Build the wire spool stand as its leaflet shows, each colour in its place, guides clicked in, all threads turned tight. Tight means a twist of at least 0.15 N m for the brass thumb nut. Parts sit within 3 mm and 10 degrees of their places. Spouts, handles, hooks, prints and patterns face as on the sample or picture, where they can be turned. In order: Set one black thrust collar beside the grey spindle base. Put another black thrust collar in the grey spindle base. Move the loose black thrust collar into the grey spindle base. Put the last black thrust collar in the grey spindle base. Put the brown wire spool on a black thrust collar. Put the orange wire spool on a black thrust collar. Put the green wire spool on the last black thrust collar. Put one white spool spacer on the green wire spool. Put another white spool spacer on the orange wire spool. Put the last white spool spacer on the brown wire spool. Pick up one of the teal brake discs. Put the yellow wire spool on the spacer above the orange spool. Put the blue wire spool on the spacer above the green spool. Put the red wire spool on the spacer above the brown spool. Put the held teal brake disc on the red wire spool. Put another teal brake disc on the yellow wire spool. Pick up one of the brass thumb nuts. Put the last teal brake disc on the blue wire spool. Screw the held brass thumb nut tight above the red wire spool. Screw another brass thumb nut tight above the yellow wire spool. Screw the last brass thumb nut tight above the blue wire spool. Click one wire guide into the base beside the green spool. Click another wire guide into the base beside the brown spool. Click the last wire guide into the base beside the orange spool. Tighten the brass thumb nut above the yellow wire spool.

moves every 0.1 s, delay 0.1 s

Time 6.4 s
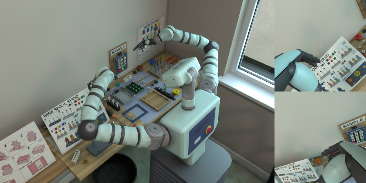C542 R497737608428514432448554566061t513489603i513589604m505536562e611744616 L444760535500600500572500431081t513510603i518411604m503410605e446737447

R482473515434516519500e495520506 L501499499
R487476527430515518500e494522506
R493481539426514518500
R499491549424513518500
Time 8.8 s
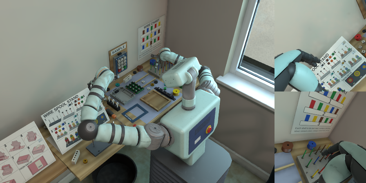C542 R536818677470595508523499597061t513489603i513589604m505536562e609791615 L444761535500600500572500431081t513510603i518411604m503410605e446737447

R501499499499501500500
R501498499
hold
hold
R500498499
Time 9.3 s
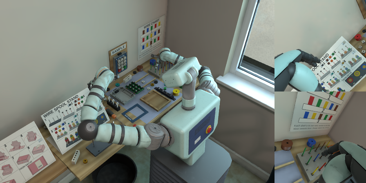C542 R536818676470595507524500597061t513489603i513589604m505536562e609791615 L444761535500600500572500431081t513510603i518411604m503410605e446737447

hold
R500496498
hold
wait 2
R501493498t500505501i500495501
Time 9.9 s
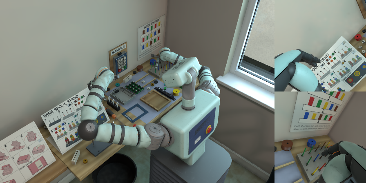C542 R536817676470595507524500597061t513489603i513589604m505536562e609791615 L444761535500600500572500431081t513510603i518411604m503410605e446737447

R503488496t500511501i500490501
R509487491t500512501i500488501
R516491484t500512500i500487500
R525498475t500512500i500488500
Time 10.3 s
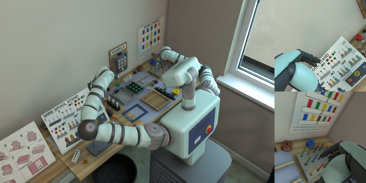C542 R538813674470595508524500597043t513501605i513577605m505536562e614789615 L444761535500600500572500431081t513510603i518411604m503410605e446737447

R532504470t500506500i500494500
R532506469t501520498i501481498m500500498
R528507472t500503500i500498500m500501500
R519508481t501511498i501489498m500500499
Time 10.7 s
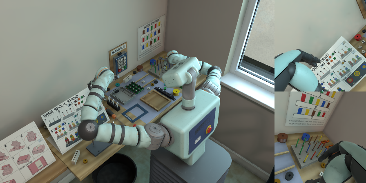C542 R551816661469595508524499597020t513516604i513560605m505537561e631786610 L444760535500600500572500431081t513510603i518411604m503410605e446737447

R508509492t499494501i499507501m500500501
R495509505
R484509515
R475510524t500497500i500503500
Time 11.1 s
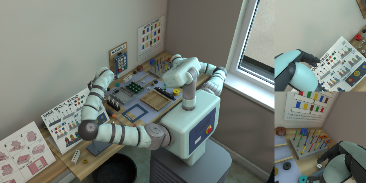C542 R552820660470595507524500597025t513513605i513565606m505537562e629789610 L444761535500600500572500431081t513510603i518411604m503410605e446737448

R469513529
R470521528
R475531523
R483539515
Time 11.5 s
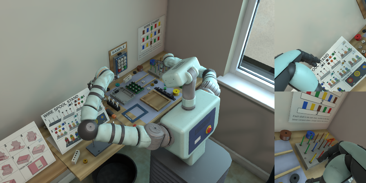C542 R540829673470595506524501597028t513511605i513567606m505537562e612797612 L444761535500600500572500431081t513510603i518411604m503410605e446737448

R491544508
R497544502501500500500
R500539500
R501527499
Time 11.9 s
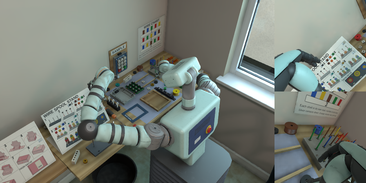C542 R536848676470595507524501597028t513511605i513567606m505537562e606804609 L444761535500600500572500431081t513510603i518411604m503410605e446737447

R501515499e497503498
R501506499
R501500499
hold
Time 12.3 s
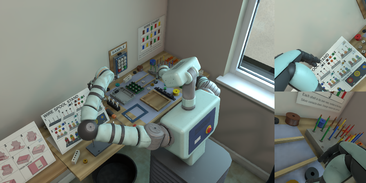C542 R536855676470595507524500597028t513511605i513567606m505537562e606805609 L444761535500600500572500431081t513510603i518411604m503410605e446737447

hold
R501503499t500502500i500498500
R501507499t500505499i500496499
R501508499t500502500i500498500
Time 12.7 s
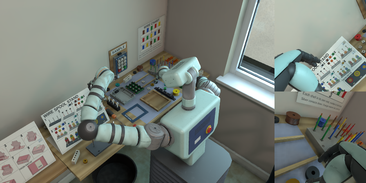C542 R536857676470595507524500597025t513513605i513565605m505537562e606806608 L444761535500600500572500431081t513510603i518411604m503410605e446737447

R501508499t500504500i500496500
R501505499t500501500i500499500
Rt500504500i500495500
R500500499t500504500i500495500
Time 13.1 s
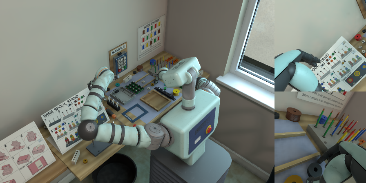C542 R536859676470595507524500597021t513515605i513562605m505537562e605807608 L444761535500600500572500431081t513510603i518411604m503410605e446737447

Rt500505500
Rt500505500i500495500
Rt500505500i500495500
R501500500t500502500i500499500
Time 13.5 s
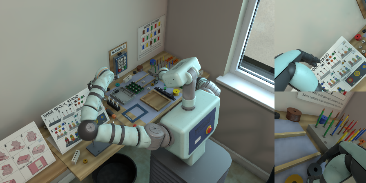C542 R536859676470595507524500597017t513517605i513558606m505537562e605807608 L444761534500600500572500431081t513510603i518411604m503410605e446737447

Rt500507499i500496499m500500499
R501499500t500511497i501492497m500500497
R501495500t500513497i501490497
R500489499t500511498i501491498m500500497
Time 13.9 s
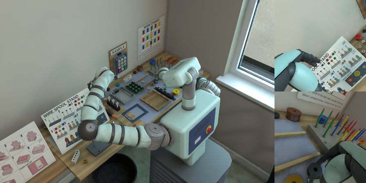C542 R536859676470595507524500597015t513520604i513557605m505537560e605806608 L444761535500600500572500431081t513510603i518411604m503410605e446737448

R500478495t501506499i501494499m500500497
R499469490t501505499i501495499
R497465481i501494499m500500497
R496466472t501507499i501492499e510493502
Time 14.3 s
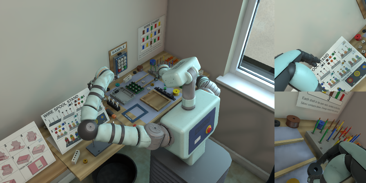C542 R535847672470595507524500597015t513519604i513558605m505537557e609804609 L444761535500600500572500431081t513510603i518411604m503410605e446737447

R495473469t501508498i501491498
R495481470t501509498m500501498
R496489478t501510498i501490497
R498494486t501512498i501489497m500501498
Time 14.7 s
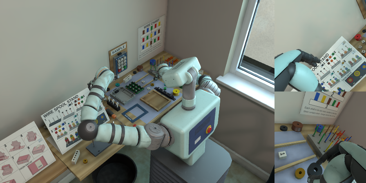C542 R533839660470595508524500597015t513519604i513557605m505538554e612804609 L444761535500600500572500431081t513510603i518411604m503410605e446737447

R499496493t501510498i501491498
Rt501507499i500494499
Rt501505499i500495499m500499501
Rm500499502
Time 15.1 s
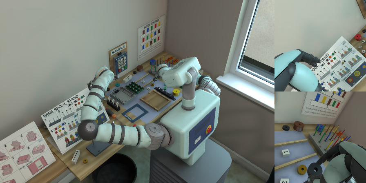C542 R533838658470595507524500597016t513519604i512557605m505538553e612804609 L444761535500600500572500431081t513510603i518411604m503410605e446737447

B501500501
Rm500500502 B503499508
B506499521
B510498535
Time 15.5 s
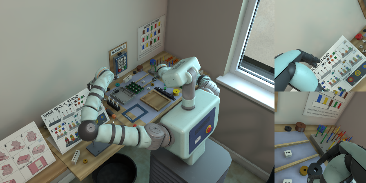C542 R528838658470595506521500598016t513519604i512557605m505537555e607804611 L442760532500600500574500433081t513510603i518411604m503410605e447737445

B514497548
B517496558
B520496565
B521496570
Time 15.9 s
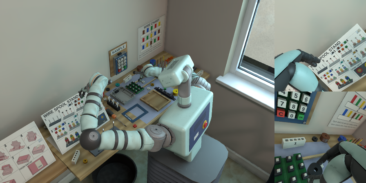C542 R495839655469595501504500600016t513519604i512557605m505537556e581804622 L432761516500600500585500447081t513510603i518411604m503410605e452737431

B521496571
B521496568
B519496563
B516496554
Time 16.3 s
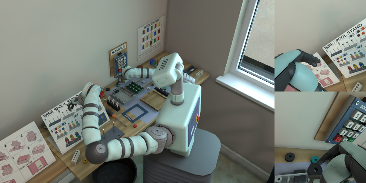C542 R456839643470595495483500599016t513519604i512557605m505537556e548804629 L424761494500600500594500466081t513510603i518411604m503410605e461737415

B513497543
B509498530
B504499515
hold
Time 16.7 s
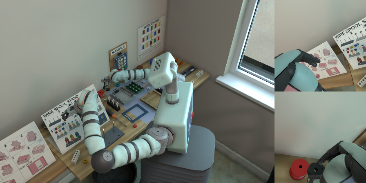C542 R439839635471595492474500596016t513519604i512557605m505537556e532804630 L422761483500600500597500475081t513510603i518411604m503410605e467737408

hold
Rt499505499
hold
hold
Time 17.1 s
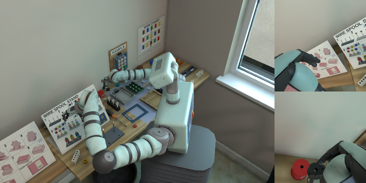C542 R440838635470595492474500596016t512519604i512557605m505537556e533804630 L422760483500600500597500475081t513510603i518411604m503410605e466737408

hold
hold
hold
R504498496500498500500
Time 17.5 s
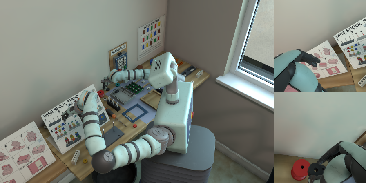C542 R440838635471595492474500596016t512519604i512557605m505537556e533804630 L422761483500600500597500475081t513510603i518411604m503410605e466737408

R508497493500495500500
R514496487500492500500
R520496481500488500500
R523495477500485500500t501506499
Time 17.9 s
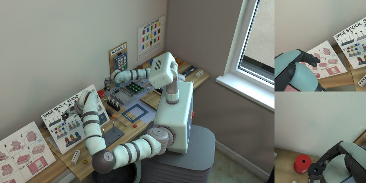C542 R445838629472595489462500593016t512519604i512557605m505537556e539803632 L422761483500600500597500475081t513510603i518411604m503410605e466737408

R523494474500483500500t501507499i501493498
R521494472500482500500t502508499i502491498m500500499
R517494470499482500500t502509499m500500498
R513494469499482500500t501511498i501490497
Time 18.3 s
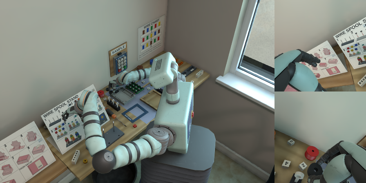C542 R454836617475595482439499579015t513519605i513557605m505537555e549800635 L422761483500600500597500475081t513510603i518411604m503410605e466737408

R509494469500482500500t501512497i501489497m500501498
R505494467499482500500
R501494466499482500500
R497494466500482500500
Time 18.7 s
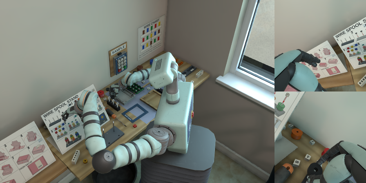C542 R456834603481595476420499560015t512519604i513556605m505538553e549799635 L422761483500600500597500475081t513510603i518411604m503410605e466737408

R493494465500482500500
R490494464499483500500
R489494464499483500500
R489494464500482500500
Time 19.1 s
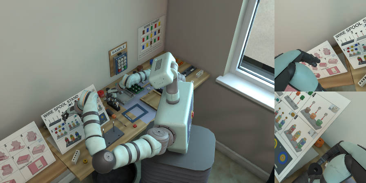C542 R452832587488595471407500537015t512519604i513556605m505538553e540801633 L422761483500600500597500475081t513510603i518411604m503410605e466737408

R489493463500482500500
R489493463499482500500
R489494464499483500500t501510498i501490497
R489494464500483500500t501511498i501489497
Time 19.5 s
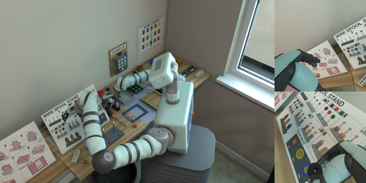C542 R447830570497595469400500510015t512519604i513557605m505538553e528803629 L422761483500600500597500475081t513510603i518411604m503410605e466737408

R489493464500482500500i502489497
R489493463500482500500
R489494463500483501500
R489494464499483501500
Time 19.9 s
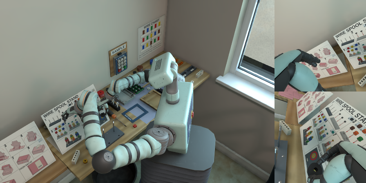C542 R442828554505595470402500483015t512519604i513556605m505538553e515803622 L422761483500600500597500475081t513510603i518411604m503410605e466737408

R490493464499483500500
R490494464500483500500
R489494463500482500500
R489494463499482500500
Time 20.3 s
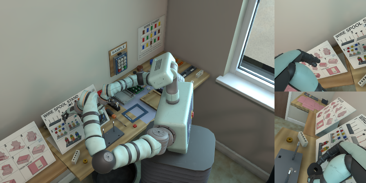C542 R437826538514595473410501457015t512519604i513556605m505538553e502801612 L422761483500600500597500475081t513510603i518411604m503410605e466737408

R489493464499483501500
R490493465500484501500
R491495468500485501500
R493499475499488500500
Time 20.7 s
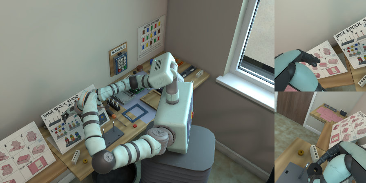C542 R432824522520595477424500435015t512519604i513556605m505538553e492798599 L422761483500600500597500475081t513510603i518411604m503410605e466737408

R496504483499492500500
R499508491500496501500t502508498i501493498
R500509497500498501500t501507499i500494499
R501505500t501505499i500495499m500499501
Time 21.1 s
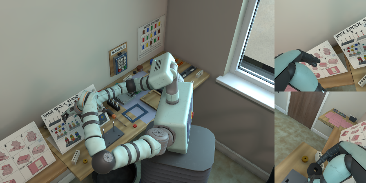C542 R431827517522595478430500429016t513519604i513557605m505538553e489799593 L422761483500600500597500475081t513510603i518411604m503410605e467737408

Rm500499502
hold
Rm500500502
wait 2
R502499502
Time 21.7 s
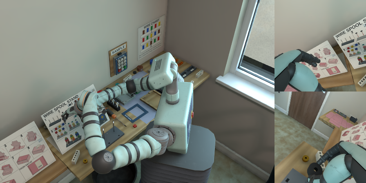C542 R431828517522595478430500429016t513519604i512557605m505537555e490800593 L422761483500600500597500475081t513510603i518411604m503410605e467737408

hold
hold
hold
R502500501
R502501502e502505498
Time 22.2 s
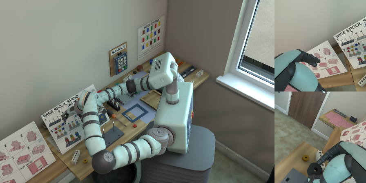C542 R431828518522595478430500429016t513519604i512557605m505537555e490800593 L422761483500600500597500475081t513510603i518411604m503410605e467737408

R502502502
R502503502
R502504502
R501504501
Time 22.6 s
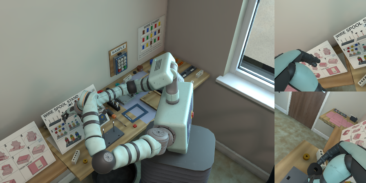C542 R431830518522595478430500429016t513519604i512557605m505537555e491802593 L422761483500600500597500475081t513510603i518411604m503410605e467737408

R501502501
hold
Rt500506499i501493499
Rt500508499i501492498
Rt500509499i501491498m500500499
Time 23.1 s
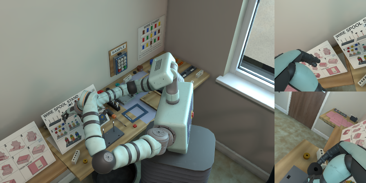C542 R431831518522595478430500429015t513519604i513557605m505537555e491802593 L422761483500600500597500475081t513510603i518411604m503410605e466737408

R501502500t500510498i502490497m500500498
R501506500t500512497i502489497
R502514501
R502523501m500501499
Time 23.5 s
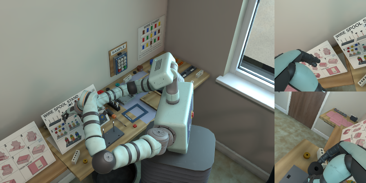C542 R431834518522595478430500429006t513525603i514550604m505537554e492804593 L422761483500600500597500475081t513510603i518411604m503410605e466737408

R501526500t500507499i500495499
R501529501t500503500
R502524501t500502500i500495499
Rt501503500i501495499
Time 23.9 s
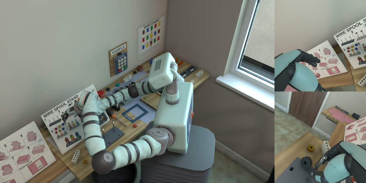C542 R431846518522595478430500429000t513531602i514548603m505538553e495809590 L422761483500600500597500475081t513510603i518411604m503410605e466737408

R502501501t501504499i501494498
R501498501
Ri501493498
Rt500502500i501495499
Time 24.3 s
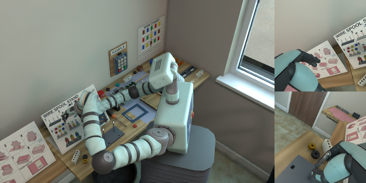C542 R431847518522595478430500429000t514531603i514548604m505538553e495809590 L422761483500600500597500475081t513510603i518411604m503410605e466737408

Lm500502500
Rt500503499 Li498500500m500517498
R502499501t500504499i500494499 Li496500500m500540486
Ri500494498 Li496500500m501547466
Ri501493498 Li497500500m502532462
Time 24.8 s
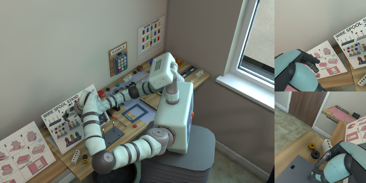C542 R431847518522595478430500429000t513532603i514548605m505538553e495809590 L422761483500600500597500475067t513510603i514411604m504451590e466737408

Rt500504499 Lm501513473
Lm501503488
hold
Lt500499500i500501500
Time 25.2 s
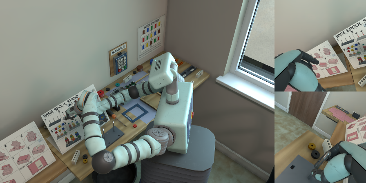C542 R431847518522595478430500429000t513532603i514548605m505538553e495809590 L422761483500600500597500475061t513511603i513411604m505464563e466737408

R502495501t500502499i500497499 L502503502500499500500t500494501i500506501
R502488501t500499500i500501500 L502509503501498500500t500489501i500511501
R501476500 L501520505502497500500t500485501i500515501
R501464500t500498500i500501499 L501532506503495500500t500487500i500514500
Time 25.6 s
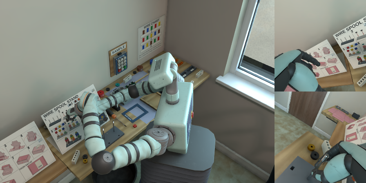C542 R431842518522595478430500429000t513531603i514550605m505538553e494807591 L422766484500600502597500478044t513500605i513423605m505464563e466739408

R503459503t500497500i500502500 L501541508504493499500t500488500i500507500
R504460506500501500500t500496500i500504500 L500548509505491499500t500494500i500505500
R508471515499504500500t500489501i500511500m500499504 L500550510506491499500t500494500i500506500
R514485525499507500500t500485501i499514500m500498506 L501550509505492500500t500501500i500501500
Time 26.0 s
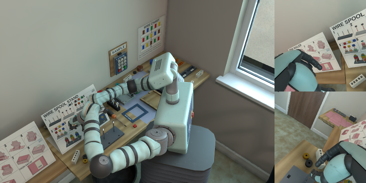C542 R433826521521595477428499431008t513526603i514555605m505538554e492800597 L421787488501600510600500490028t513489605i513433605m505464563e463747409

R519495535500510499500t500487501m500499506 L502550510505492500500t500496500i500505500
R523500543500512499500m500500505 L501550510506491500500t500499500i500499500
R525503547500513500500t500496500m500500504 L501550509505491500500t500499500
R525504548500513500500e540505535 L501550509505491501500t500501500
